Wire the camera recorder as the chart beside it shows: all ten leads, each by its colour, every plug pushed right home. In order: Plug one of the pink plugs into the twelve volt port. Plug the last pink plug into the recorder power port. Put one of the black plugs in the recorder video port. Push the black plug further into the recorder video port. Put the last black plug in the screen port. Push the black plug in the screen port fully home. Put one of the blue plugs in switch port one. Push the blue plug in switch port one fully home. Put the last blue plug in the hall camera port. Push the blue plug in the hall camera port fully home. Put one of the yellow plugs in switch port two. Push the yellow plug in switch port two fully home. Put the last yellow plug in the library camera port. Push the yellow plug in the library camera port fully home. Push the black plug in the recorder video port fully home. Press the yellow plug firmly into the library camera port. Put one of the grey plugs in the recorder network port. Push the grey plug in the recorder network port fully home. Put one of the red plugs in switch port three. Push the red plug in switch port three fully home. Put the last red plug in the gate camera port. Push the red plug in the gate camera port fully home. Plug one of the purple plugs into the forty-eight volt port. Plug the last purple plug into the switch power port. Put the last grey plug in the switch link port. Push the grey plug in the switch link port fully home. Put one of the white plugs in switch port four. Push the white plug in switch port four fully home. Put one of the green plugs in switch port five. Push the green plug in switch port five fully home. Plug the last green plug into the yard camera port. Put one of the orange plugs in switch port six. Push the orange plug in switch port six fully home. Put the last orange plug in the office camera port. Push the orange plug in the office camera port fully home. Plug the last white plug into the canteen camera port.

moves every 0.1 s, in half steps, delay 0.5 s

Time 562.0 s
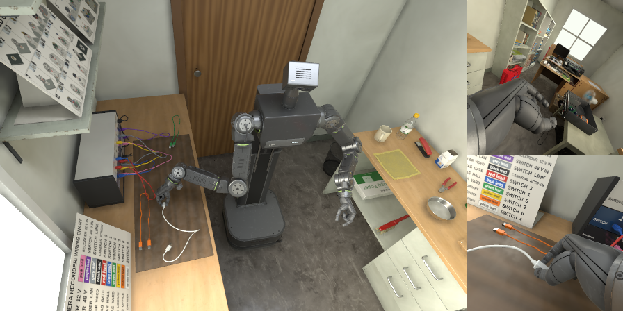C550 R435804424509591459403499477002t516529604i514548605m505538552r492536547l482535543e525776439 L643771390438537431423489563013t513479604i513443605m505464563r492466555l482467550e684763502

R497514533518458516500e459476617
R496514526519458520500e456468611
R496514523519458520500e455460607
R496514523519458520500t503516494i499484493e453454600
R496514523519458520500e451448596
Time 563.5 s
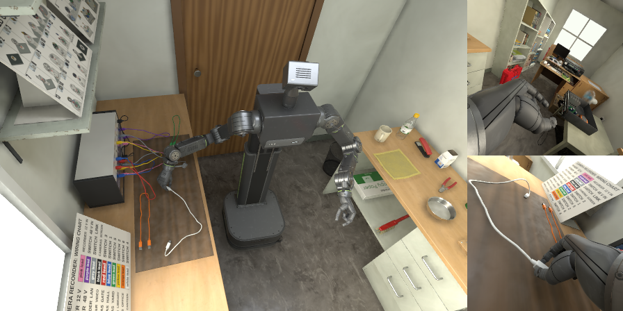C550 R435811451503600497458499409002t516529604i515548605m505538552r492536547l482535543e501770517 L643771390438537431423489563013t513479604i513443605m505464563r492466555l482467550e684763502

Rt500506498i500494498
Rt500499500i500501500
R500500500500500500500t500499500
Rt500499500i500502500
Rt500498500i500502500
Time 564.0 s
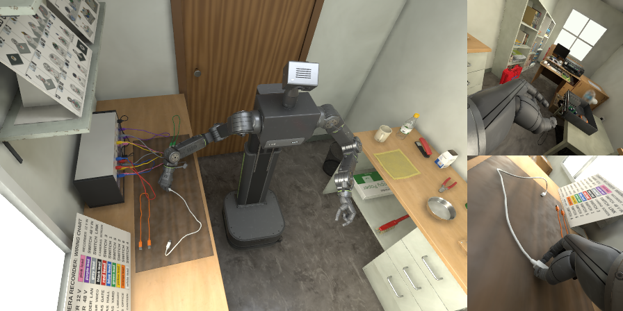C550 R434816452494600502474500403002t516529604i515548605m505538552r492536547l482535543e499768519 L643771390438537431423489563013t513479604i513443605m505464563r492466555l482467550e684763502

Rt500496500i500505500
Rt498492500i499509500m500499504r500500503l500500502
Rt497494500i498508500m500499505r500498505l500498504
Ri498504500m500500505r500499503l501498505
Rt499500500m500500505r500498503l500499503
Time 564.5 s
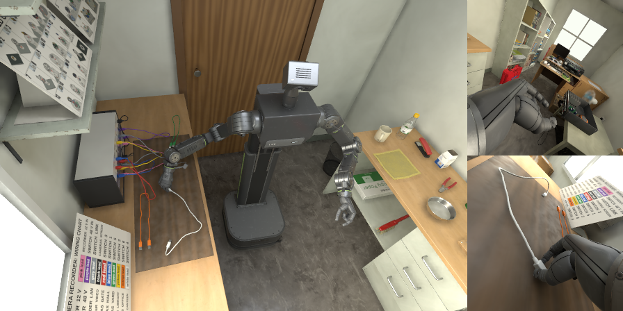C550 R434817452493600502475500403005t516527604i515551606m505538552r492536547l482535543e499768519 L643771390438537431423489563013t513479604i513443605m505464563r492466555l482467550e684763502

R501496501t499500500m500500505r500498503
R501490501i500499500m500499503r500499503l500500501
R501478501m500500502l500500501
R500466500
R500454500r500500501l500500501
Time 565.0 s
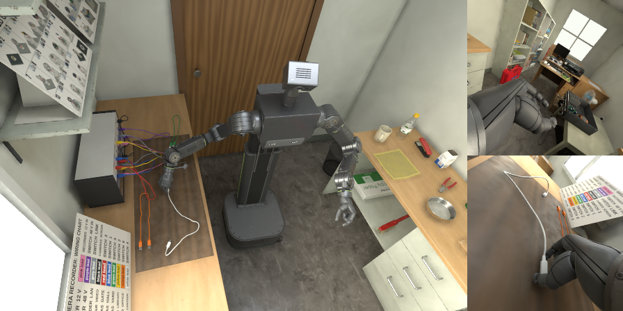C550 R434817452493600502475500403017t514519605i513560606m505537557r492535551l482534547e499768519 L643771390438537431423489563013t513479604i513443605m505464563r492466555l482467550e684763502

R499446501
R499448501
R500456500l501499501
R500472500
hold
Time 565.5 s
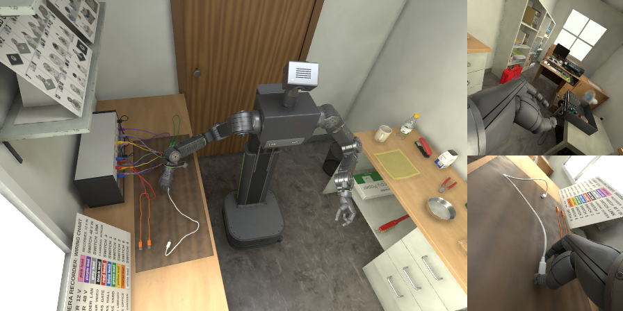C550 R434813452493600502475500403016t513519605i513559606m505537562r492533555l481534549e499767520 L643771390438537431423489563013t513479604i513443605m505464563r492466555l482467550e684763502

hold
hold
R500498500
hold
hold
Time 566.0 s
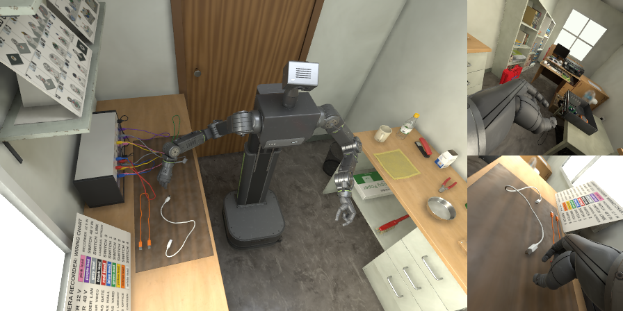C550 R434805452493600502475500403016t513519605i513559606m505537562r492533555l482533550e497765522 L643771390438537431423489563013t513479604i513443605m505464563r492466555l482467550e684763502

hold
hold
R500500500
hold
hold
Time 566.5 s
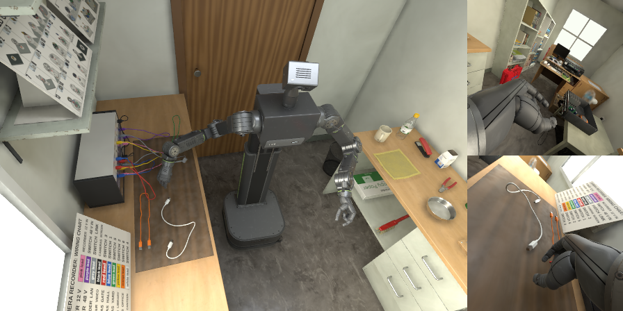C550 R434804452493600502475500403016t513519605i513559606m505537562r492533555l482533550e497765522 L643771390438537431423489563013t513479604i513443605m505464563r492466555l482467550e684763502

R501500496500494500500t500501500i500498500
R501500490500488503500t500506499i500493499l500500499
R503500481499474507500t500502500i500498500l500501500
R504500471498458511500t500505499i500495499
R508500461497442516500t500499500i500502500l500500501
R507498453495432520500
R507500450493426520500t500499501
R507500447490424520500e457494470
R509500449488424519500e456496463
R507500450488424519500e449484467
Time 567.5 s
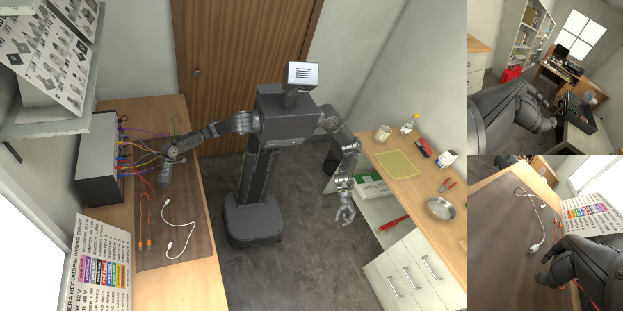C550 R435804448488599499495499400009t513524604i513554605m505537562r492533555l482533550e493763521 L643771390438537431423489563013t513479604i513443605m505464563r492466555l482467550e684763502

R509506457488424519500e445474472
R510514466488424519500e442466475
R510522480490428518500e449466479
R509526490492436517500e461474481
R508522497494452513500e472482486
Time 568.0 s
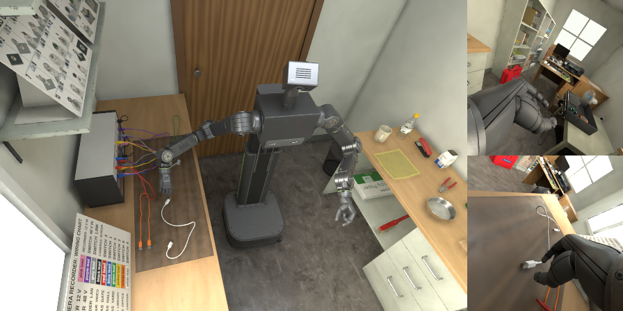C550 R436804437478596484546496411011t513523605i513556605m505537562r492533555l482533551e484762515 L643771390438537431423489563013t513479604i513443605m505464563r492466555l482467550e684763502

R507516498495468509500e480486490
hold
hold
hold
hold
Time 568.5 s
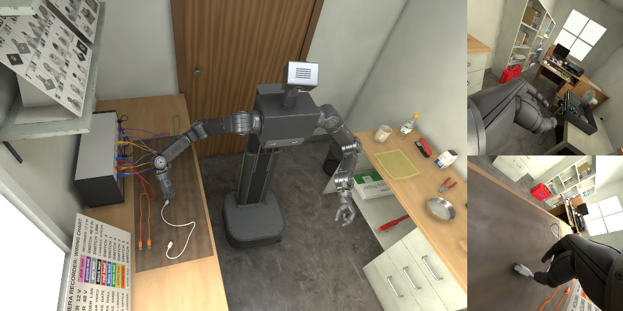C550 R438808432478592468582499442011t513523605i513556605m505537562r492533555l482533551e475756511 L643771390438537431423489563013t513479604i513443605m505464563r492466555l482467550e684763502

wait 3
R502508504
R500516508
R502522510
R500522506
R497520506
R493518505
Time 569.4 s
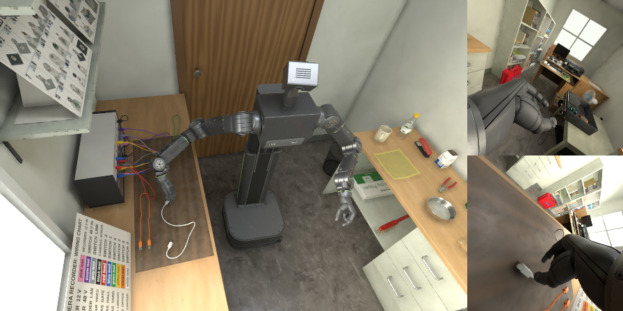C550 R438810432479591465586500448011t513523605i513556605m505537562r492533555l482533551e473755511 L643771390438537431423489563013t513479604i513443605m505464563r492466555l482467550e684763502

R490516505
R488514505
R488512505
R489510506
hold
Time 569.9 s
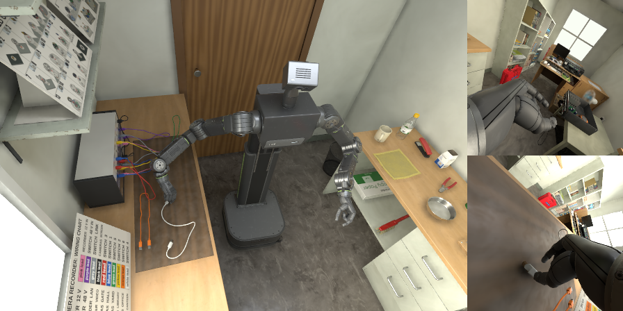C550 R438814433479591465586500448011t513523605i513556605m505537562r492533555l482533551e474756510 L643771390438537431423489563013t513479604i513443605m505464563r492466555l482467550e684763502

hold
hold
hold
R500500500
hold
